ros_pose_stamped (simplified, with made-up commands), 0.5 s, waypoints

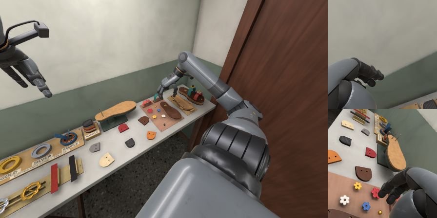R 429 -497 125, 0 1 -100, 62 78 0, 60, tips 17 9 124, 27 85 125, 6 85 124, -13 40 67. L 603 -52 340, 0 0 -100, -100 0 0, 96, tips 17 13 122, 29 -106 123, 6 -107 125, -18 -107 121. Camera 103 -64 539, 46 -55 -69, -77 -64 0
right_pose: {position: {x: 0.4292, y: -0.4975, z: 0.1250}, orientation: {x: -0.329, y: -0.944, z: -0.002, w: 0.003}}
right_gripper: {position: 0.0596}
right_thumb: {thumb_x: 0.0170, thumb_y: 0.0089, thumb_z: 0.1239}
right_index: {index_x: 0.0270, index_y: 0.0852, index_z: 0.1249}
right_middle: {middle_x: 0.0056, middle_y: 0.0849, middle_z: 0.1244}
right_ring: {ring_x: -0.0131, ring_y: 0.0401, ring_z: 0.0667}
left_pose: {position: {x: 0.6032, y: -0.0524, z: 0.3396}, orientation: {x: -0.707, y: 0.707, z: 0.000, w: 0.000}}
left_gripper: {position: 0.0960}
left_thumb: {thumb_x: 0.0168, thumb_y: 0.0126, thumb_z: 0.1220}
left_index: {index_x: 0.0291, index_y: -0.1060, index_z: 0.1235}
left_middle: {middle_x: 0.0056, middle_y: -0.1069, middle_z: 0.1246}
left_ring: {ring_x: -0.0180, ring_y: -0.1070, ring_z: 0.1210}

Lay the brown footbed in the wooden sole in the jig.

right_pose: {position: {x: 0.4424, y: -0.5013, z: 0.0577}, orientation: {x: -0.177, y: -0.984, z: -0.001, w: 0.002}}
right_gripper: {position: 0.0598}
right_thumb: {thumb_x: 0.0170, thumb_y: 0.0087, thumb_z: 0.1239}
right_index: {index_x: 0.0270, index_y: 0.0850, index_z: 0.1249}
right_middle: {middle_x: 0.0056, middle_y: 0.0847, middle_z: 0.1245}
right_ring: {ring_x: -0.0131, ring_y: 0.0405, ring_z: 0.0666}
left_pose: {position: {x: 0.6029, y: -0.0521, z: 0.3398}, orientation: {x: -0.707, y: 0.707, z: 0.000, w: 0.000}}
